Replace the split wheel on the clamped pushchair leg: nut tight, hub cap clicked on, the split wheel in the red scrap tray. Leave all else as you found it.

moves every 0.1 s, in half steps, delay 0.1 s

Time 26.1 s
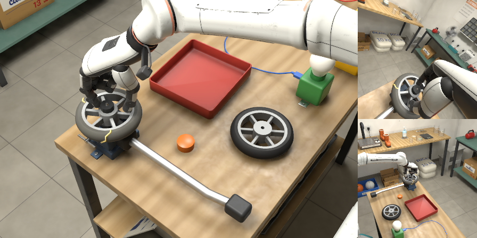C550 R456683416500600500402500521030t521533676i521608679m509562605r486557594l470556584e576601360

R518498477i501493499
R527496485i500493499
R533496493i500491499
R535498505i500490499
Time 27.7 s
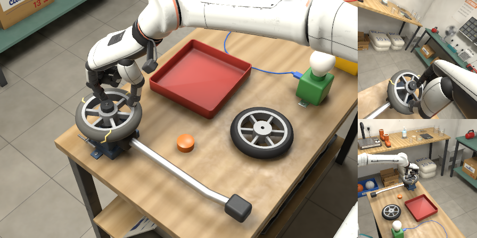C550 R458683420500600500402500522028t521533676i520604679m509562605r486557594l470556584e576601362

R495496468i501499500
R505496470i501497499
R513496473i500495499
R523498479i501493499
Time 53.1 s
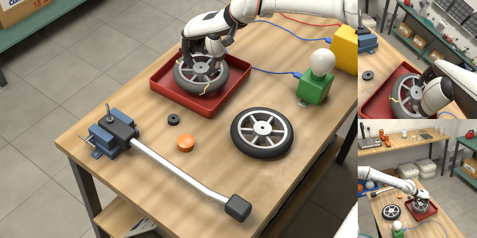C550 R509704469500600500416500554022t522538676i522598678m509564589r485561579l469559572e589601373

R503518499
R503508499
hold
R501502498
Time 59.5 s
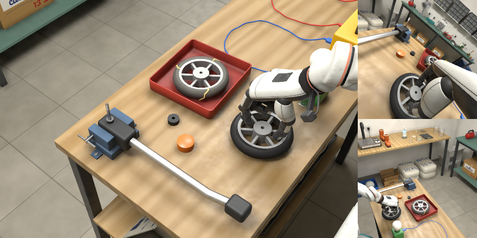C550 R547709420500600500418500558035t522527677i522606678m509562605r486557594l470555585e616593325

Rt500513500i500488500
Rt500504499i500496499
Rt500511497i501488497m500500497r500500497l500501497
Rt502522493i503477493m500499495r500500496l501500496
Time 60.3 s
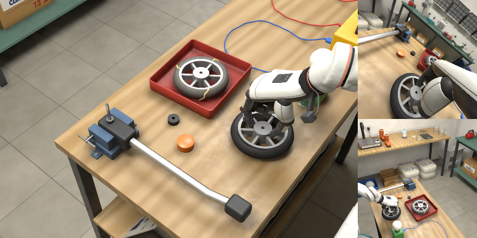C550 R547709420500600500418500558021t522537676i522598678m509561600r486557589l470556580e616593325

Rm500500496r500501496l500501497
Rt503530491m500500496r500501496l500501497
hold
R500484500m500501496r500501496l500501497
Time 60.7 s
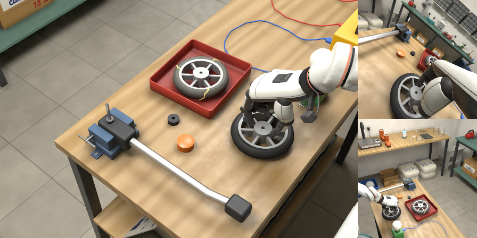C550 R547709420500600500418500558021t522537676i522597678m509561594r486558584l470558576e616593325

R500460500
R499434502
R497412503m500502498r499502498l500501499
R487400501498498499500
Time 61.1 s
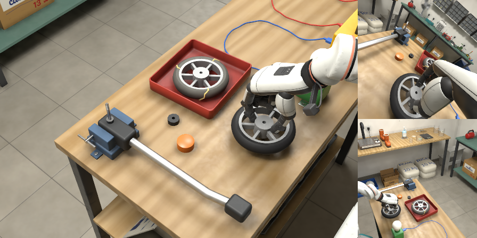C550 R546701420500600500418500558022t522537676i522597678m509562591r486559581l469559573e618594321

R474396501498496499500
R457404501500494500500
R438418500500492500500
R419438499498490499500
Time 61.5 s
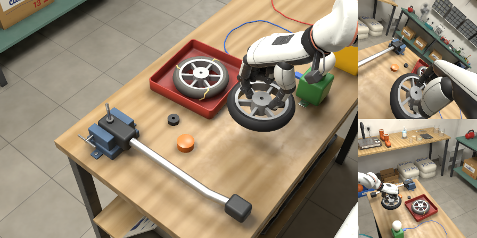C550 R541680420500600501417499556023t522537676i522597678m509564589r486560579l469560572e621595318

R406456498498488499500
R398474497499488502500
R396486496499486502500
R396494496499486502500
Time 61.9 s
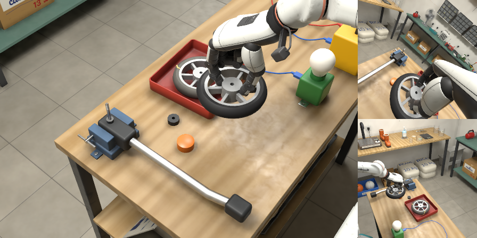C550 R522670419501600500413501549023t522537676i522597678m509564589r486560579l469560572e617592329

R394498496500488504500
R396500496500488504500
R396498496500486504500
R396498496500486504500
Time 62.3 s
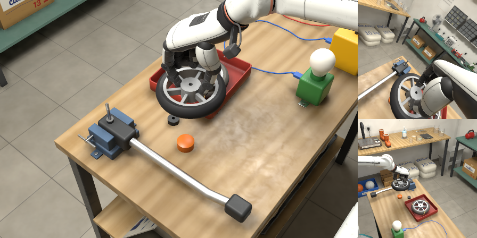C550 R498669418502600500408502540023t522537676i522597678m509564589r486560579l469560572e606591342

R396498496500488504500
R396498496500488504500
R396498496500488504500
R400498498500488504500
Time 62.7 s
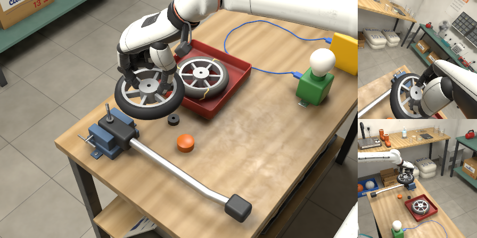C550 R475669418502600500405502530023t522537676i522597678m509564589r486560579l469560572e590594353

R405500497500488504500
R428506498500490504500
R460518499
R485518501500498506500
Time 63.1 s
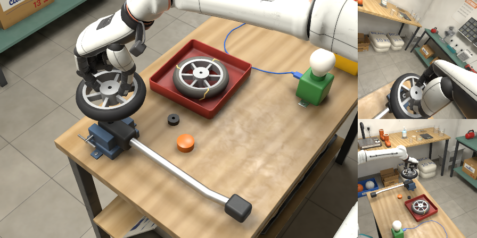C550 R455670417503600500402503522023t522537676i522597678m509564589r486560579l469560572e574601361

R497506501
hold
hold
hold
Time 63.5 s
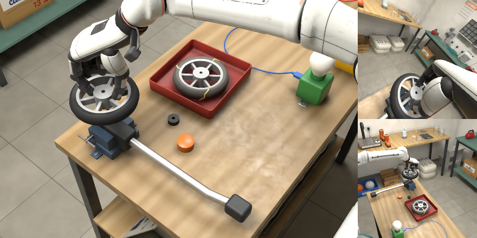C550 R452673417500600500402501521023t522537676i522597678m509564589r486560579l469560572e573602362

hold
R504496500
hold
R504494500
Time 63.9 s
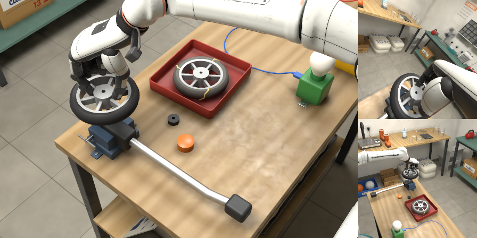C550 R452673417500600500402500521023t522537676i522597678m509564589r486560579l469560572e573602361

hold
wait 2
R502498501
R502502501
R502506501
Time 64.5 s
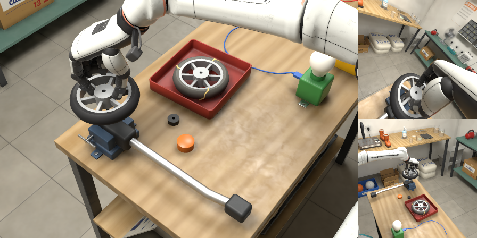C550 R453673417500600500402500521023t522537676i522597678m509564589r486560579l469560572e574602361

R504508500
R504508500
R502508501
R502508501
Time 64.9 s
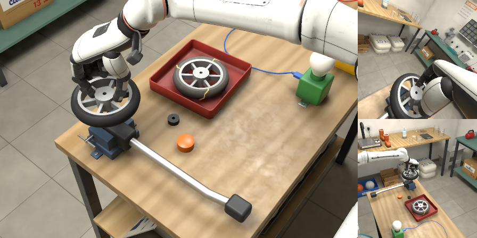C550 R453675417500600500402500521023t522537676i522597678m509564589r486560579l469560572e573602362

R503508499
R503508499
R503508499
R503508499
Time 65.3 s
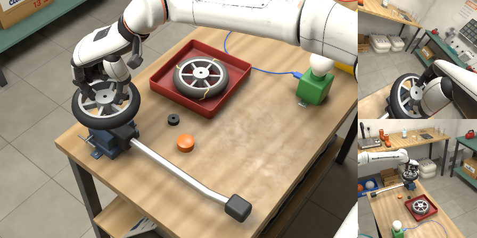C550 R453678417500600500402500521023t522537676i522597678m509564589r486560579l469560572e573602362

R502506501
R502508501
R504508500
R504508500
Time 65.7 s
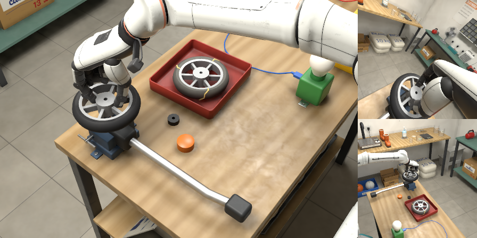C550 R452680417500600500402500521023t522537676i522597678m509564589r486560579l469560572e573602362

R502508501
R502508501
R503508499
R503506499
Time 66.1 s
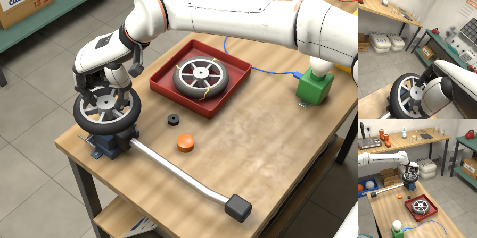C550 R453683417500600500402500521023t522537676i522597678m509564589r486560579l469560572e573602362

R503508499
R503508499
R502508501
R502508501
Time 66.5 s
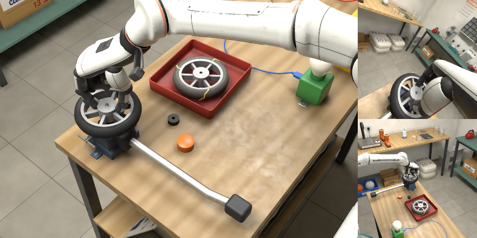C550 R453685417500600500402500521023t522537676i522597678m509564589r486560579l469560572e572603362

R504508500
R504508500
R502506501
R502506501
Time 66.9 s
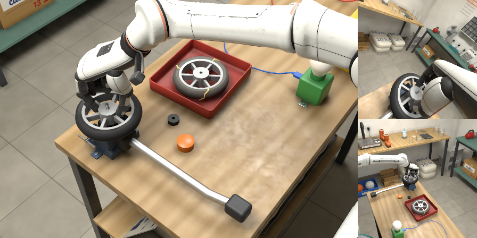C550 R453687417500600500402500521023t522537676i522597678m509564589r486560579l469560572e572603362

hold
hold
R502498501
hold
hold
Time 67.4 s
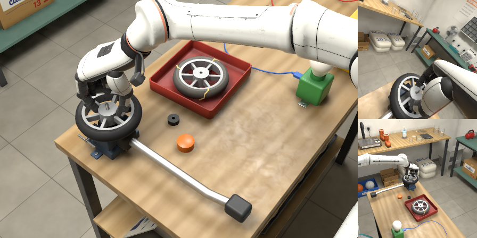C550 R453688417500600500402500521023t522537676i522597678m509564589r486560579l469560572e572603363

hold
R502496501
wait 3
R503498499t503528492i503473492r500501500
Rt501513497i501488497
Rt500499500i501500500r500500499
Ri501501500r500499500l499500500
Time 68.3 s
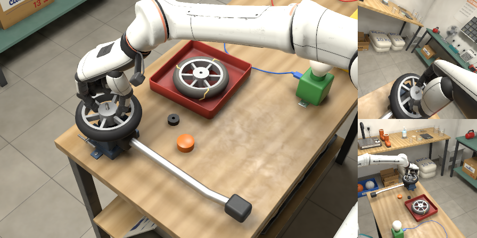C550 R453688417500600500402500521023t522537676i521597678m509564589r486561580l469560572e572603363

Rt500498500i501501500
Rt500498500i500502500
Rt500497500i500503500
Rt500493500i500506500m500498507r500500505l501500502
Rt500494500i500504500m500499508r500499505l502498504
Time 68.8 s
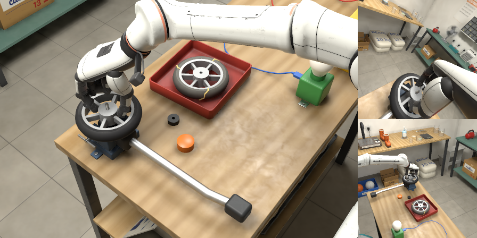C550 R453688417500600500402500521028t522533676i522601678m509564589r486560580l467560572e572603363

Rm500499508r500498510l502496509
Rt499499500m500500509l501498505
R502482501m500499508r500500505l501497505
R504460501r500500503l501499504
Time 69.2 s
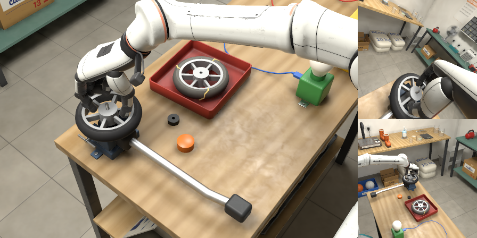C550 R453688417500600500402500521035t522527676i522605678m509562599r486558589l469556580e572603363

R517442506r500500503
R539438515t500501500m500500501r500499503l500500503
R566452528t500505500i499496500
R591480537
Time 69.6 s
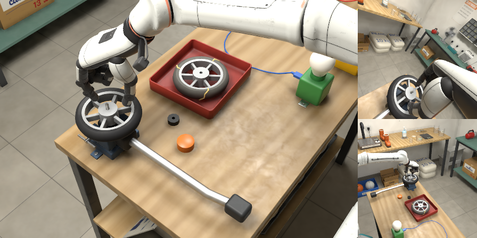C550 R456677419500600500402500521034t521528676i522605678m509562605r486557593l470555584e576601361

R602508541i499496500
R602524541t501505499i501495499r500500499l501501499
R591546537t500499500i500499500r499500500l501500500
R578568532t501505499i501494499
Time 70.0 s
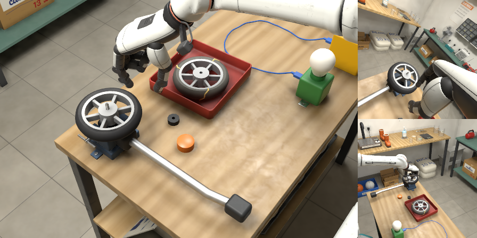C550 R476677427499600500402499521027t521533676i521601678m509562605r486557593l469555584e587596359

R560584523t501514497i502485497m500500496r500501497l500500497
R537590514t500499500i500501500m500500499r500500499l500500499
R521580508t499495501m499500501r500500501l500500501
R510558502
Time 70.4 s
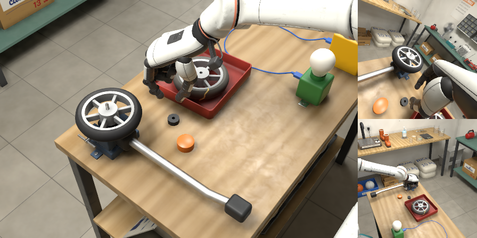C550 R489695433499600499402499521012t522542674i523590676m509562602r486557591l470556582e589596361

R506530500
R504510500
hold
hold
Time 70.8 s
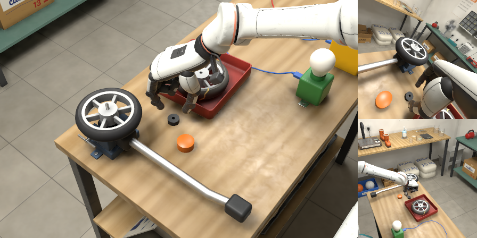C550 R490703433500600500402500521027t521533676i522600678m509562605r486557594l469555585e587597363

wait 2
R501498498
hold
R501498498
hold
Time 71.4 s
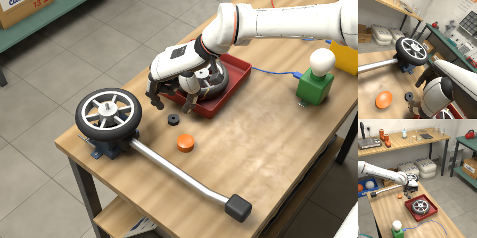C550 R490703433500600500402500521027t521533676i522600678m509562605r486557594l469555585e587597363

hold
R503520499
R503540499
R503546499
R503538499
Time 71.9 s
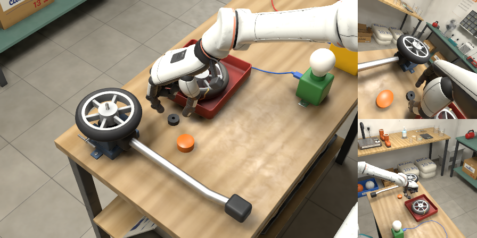C550 R490708433500600500402500521027t521533676i522600678m509562605r486557594l469555585e586598364

R503520499
R503506499
hold
hold
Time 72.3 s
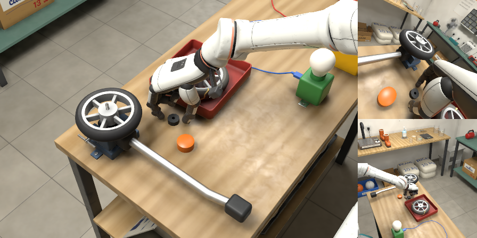C550 R490713433500600500402500521027t521533676i522600678m509562605r486557594l469555585e585599366

hold
Rt500506500i499496500
Rt500511500i499491500
Rt500512500i500489500
Rt500510500i500488500
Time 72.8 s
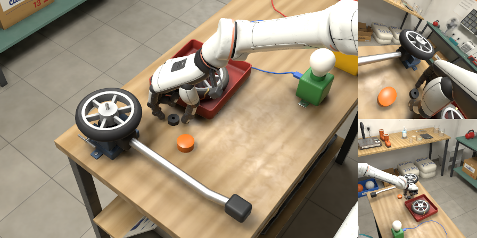C550 R490713433500600500402500521021t521538676i521598678m509561605r486557594l469555585e585599366

Rt500501500i500497500
Rt501506498i501493498m500500498r500501497l501501497
Rt502512496i502487496m500500495r500500496l501501496
Rt502516495i502485495r500500496
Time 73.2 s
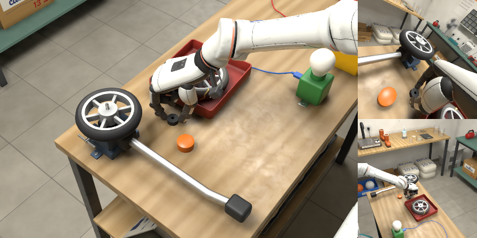C550 R490713433500600500402500521012t521543677i522591678m509562605r486557593l469555584e585599366

Rt502517495i502484495m500500495r500500496l501501496
Rm500500496r500500496
Rm500500496r500501496l501501497
Rm500500496r500501496l500501497
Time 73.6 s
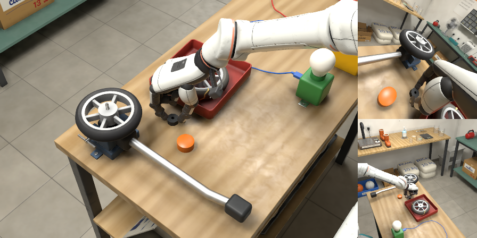C550 R490713433500600500402500521010t521545676i522590678m509562599r486557588l470557579e585599366

Rm500500496r500501496l500501497
R502488501m500500496r500501496l500501497
R502466501m500500496r500501496l500501497
R500440500
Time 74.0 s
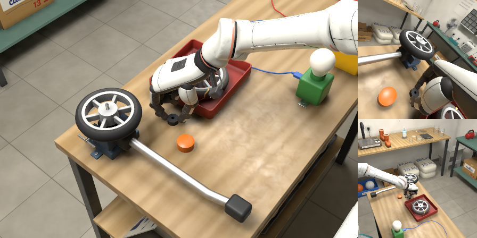C550 R490713433500600500402500521010t521545676i522590678m509562594r486558583l469558575e585599365

R501418498m500501497r499502498l500501498
R495406496
R487400495
R475406488
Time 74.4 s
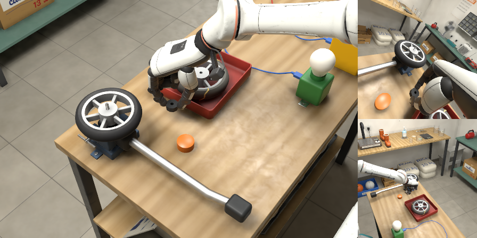C550 R490696433499600500402499521010t521545676i522590678m509563590r486560580l469560573e589596361

R458412482
R441426475
R429444468
R417462464
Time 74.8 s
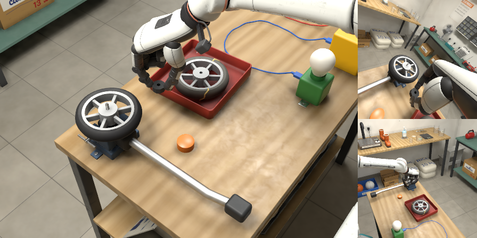C550 R481678429500600500402500521010t521545676i522590678m509563589r485560580l469560573e588596358

R414476462
R416490461
R420500463
R440514472
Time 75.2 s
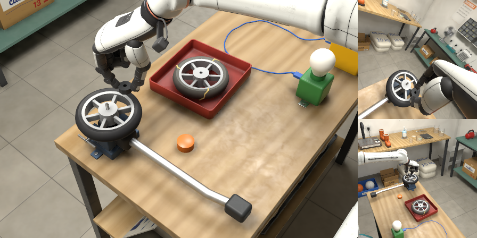C550 R462672421501600499402501521010t521545676i522590678m509563589r485560580l469560573e579599361

R470524484501500503500
R491524495
hold
hold
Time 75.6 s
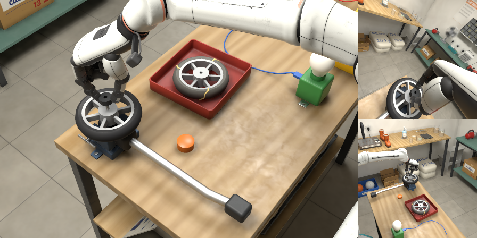C550 R453677417501600500402501521010t521545676i522590678m509563589r485560580l469560573e573602362

R504498501
hold
hold
hold
R503502499
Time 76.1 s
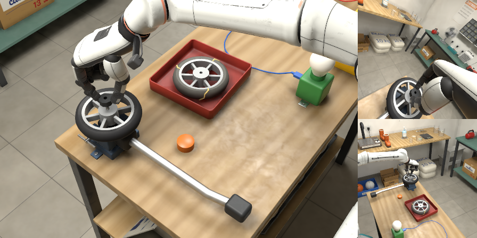C550 R453677417500600500402500521010t521545676i522590678m509563589r485560580l469560573e573602362

R504506500
R504508500
R502506501
R502506501
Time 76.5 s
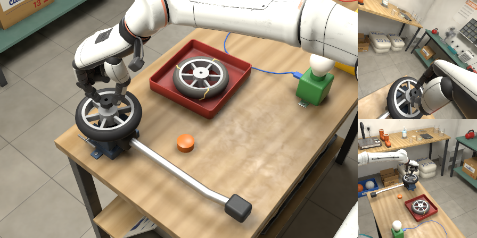C550 R453679417500600500402500521010t521545676i522590678m509563589r485560580l469560573e573602362

R503508499
R503508499
R503508499
R503508499
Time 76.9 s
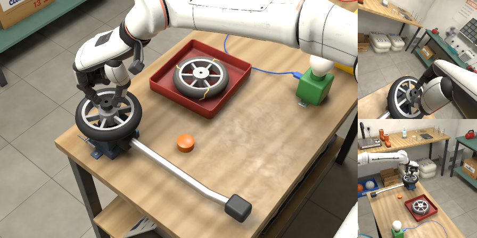C550 R453681417500600500402500521010t521545676i522590678m509563589r485560580l469560573e573602362

R503508499
hold
hold
R503502499500514500500
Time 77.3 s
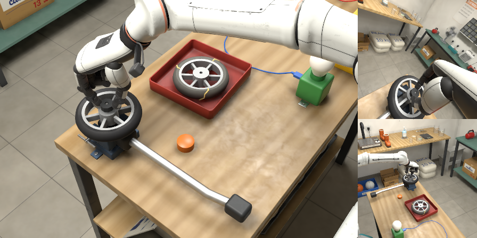C550 R453682418500600500402500521010t521545676i521590678m509563589r485560580l469560573e573602362

R503502497500532500500
R503502497500542500500
R503502497502548501500
R503502497503552499500
